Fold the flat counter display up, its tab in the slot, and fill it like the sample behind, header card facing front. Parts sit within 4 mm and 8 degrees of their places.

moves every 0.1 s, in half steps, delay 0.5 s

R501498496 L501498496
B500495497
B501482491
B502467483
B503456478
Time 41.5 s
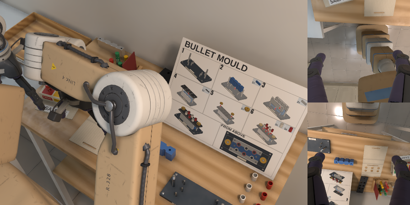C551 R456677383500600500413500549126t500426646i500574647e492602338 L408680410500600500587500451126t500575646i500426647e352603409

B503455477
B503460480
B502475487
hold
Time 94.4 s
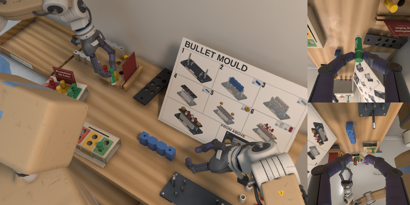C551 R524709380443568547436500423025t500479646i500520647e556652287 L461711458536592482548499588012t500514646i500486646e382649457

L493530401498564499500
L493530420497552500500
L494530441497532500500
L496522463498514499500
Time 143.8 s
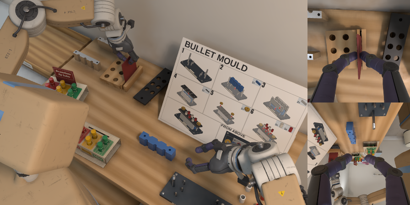C551 R524709380443567547436500423025t500479646i500520647e556652287 L472726489514596524587500451000t500509646i500492647e413648451

L486472463500462500500
L482484444500448500500e512476479
L476486426500442500500e513462469
L469490412499442502500e509458464
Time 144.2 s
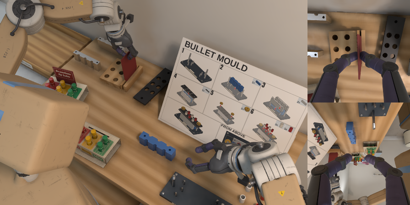C551 R524709380443567547436500423025t500479646i500520647e556652287 L472719488514596524587500451000t500508645i500494646e413645450

L466492405499442502500e510458459
L466494402497444500500e510460459
L465498404497448500500e512466460
L465500404497448500500e512472463
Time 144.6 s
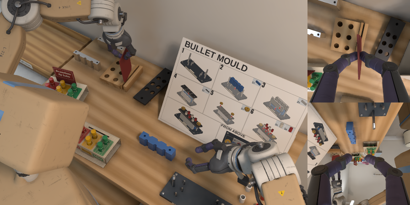C551 R524709380443567547436500423025t500479646i500520647e556652287 L470714479506596527598500479000t500508645i500494646e413639446

L465500401497446500500e512474460
L466502402497444500500e515482469
L466504405497444500500e516488474
L469506415497444500500e515492479
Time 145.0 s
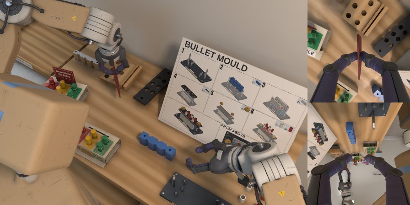C551 R524709379443567547436500423025t500479646i500520647e556652287 L463712459495596528598499520000t500508645i500494646e414630438

L473508426497442500500e514500489
L480510445497454500500
L486512463497468500500
L489510478497482500500
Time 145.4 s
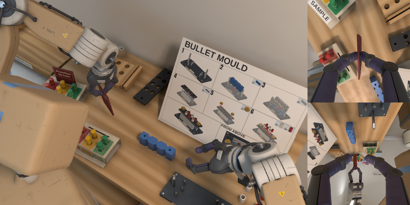C551 R524709379443567547436500423025t500479646i500520647e556652287 L455713438485596524582499557000t500508645i500494646e415624430

L495504491497492500500
hold
hold
hold
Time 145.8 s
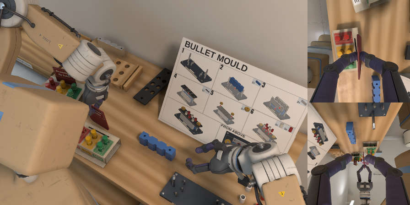C551 R524709379443567547436500423025t500479646i500520647e556652288 L450715423477596516554499584000t500508645i500494646e418623428

L497500503492500504500
L498502506486498507500
L498502506
hold
hold
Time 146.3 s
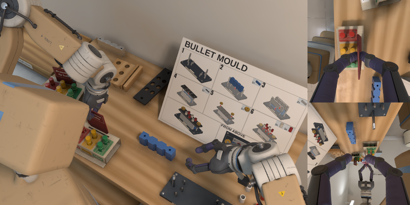C551 R524709379443567547436500423025t500479646i500520647e556652288 L450716422476596514551500586000t500508645i500494646e419624429

hold
L498500499
L498502499499500502500
L497504500
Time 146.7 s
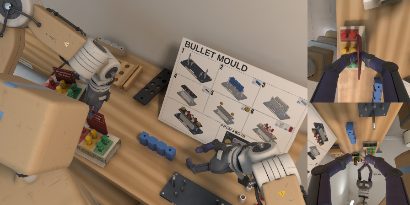C551 R524709380443567547436500423025t500479646i500520647e556652288 L450717423473596508550507587000t500508645i500494646e419626430

L497504500
L496508499
L496514499
L497522500
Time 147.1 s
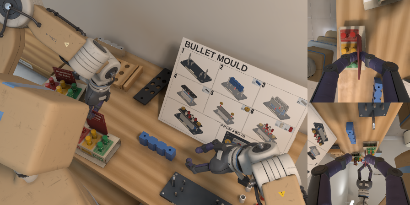C551 R524709379443567547436500423025t500479646i500520647e556652287 L450717423473596508550507587000t500508645i500494646e419626430

L497526500
L497526500
L496524499
L496516499
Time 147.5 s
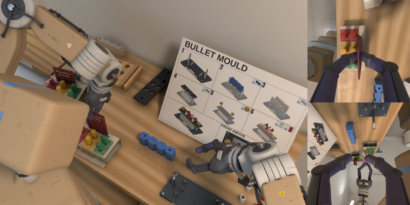C551 R524709379443567547436500423025t500479646i500520647e556652288 L450719423472596507550508586000t500508645i500494646e421627431

L497510500
hold
hold
hold
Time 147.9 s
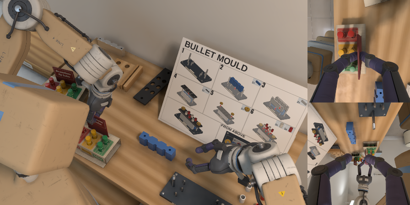C551 R524709379443567547436500423025t500479646i500520647e556652288 L450724423472596507550508587000t500508645i500494646e423630433

hold
Lt500491496i500513494
Lt500499500i500501500
Lt500502500i500498500
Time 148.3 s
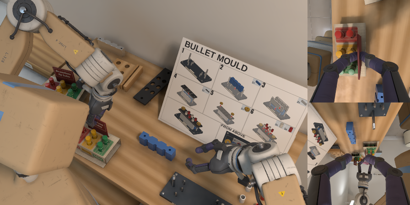C551 R524709379443567547436500423025t500479646i500520647e556652287 L450727423472596507550508586000t500508645i500494646e424632434

Lt500504500i500496500
Lt500510499i500490499
Lt500513500i500486499
Lt500508500i500490500
Lt500503501
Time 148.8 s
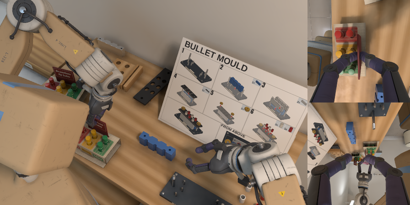C551 R524709379443567547436500423025t500479646i500520647e556652287 L450727423472596507550508586000t500508646i500494647e424632434

L497488497
L497466497
L495448496
L495440488
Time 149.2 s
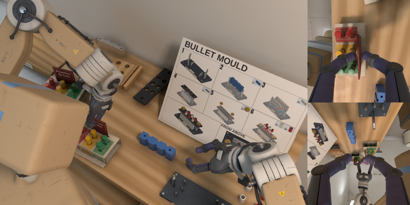C551 R524709379443567547436500423025t500479646i500520647e556652287 L450727423472596507550508586015t500517645i500486646e424632434

L492436475
L487434459e481462464
L487438453e479462459
L488450461e483466460
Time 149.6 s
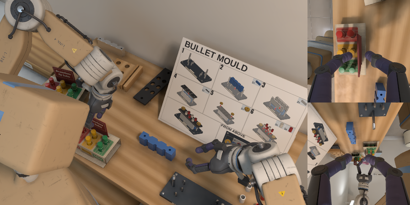C551 R524709379443567547436500423025t500479646i500520647e556652287 L450724423472596507550508586024t500520646i500480646e422630433

L491470477e488478470
L495486491
hold
hold
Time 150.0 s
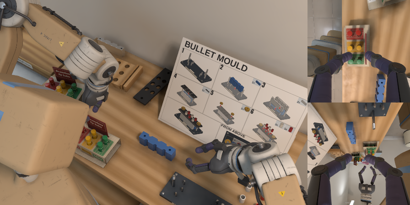C551 R524709379443567547436500423025t500479646i500520647e556652287 L449710418473596508550507586024t500520646i500480646e417622427

hold
hold
hold
hold
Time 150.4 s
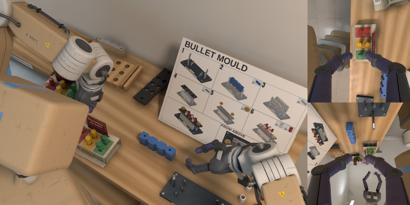C551 R524709379443567547436500423025t500479646i500520647e556652288 L448703412472596508550507586024t500520646i500480646e414617421

hold
hold
hold
hold
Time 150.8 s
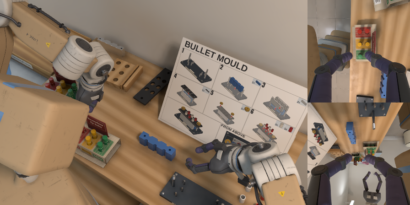C551 R524709379443567547436500423025t500479646i500520647e556652288 L448703412472596507550508586024t500520646i500480646e414617421

hold
hold
hold
hold
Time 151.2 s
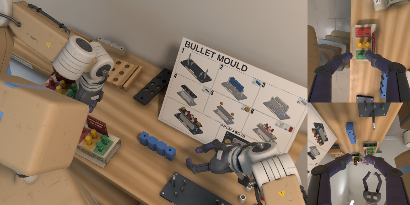C551 R524709379443567547436500423025t500479646i500520647e556652288 L448703412472596507550508586024t500520646i500480646e414617421

done
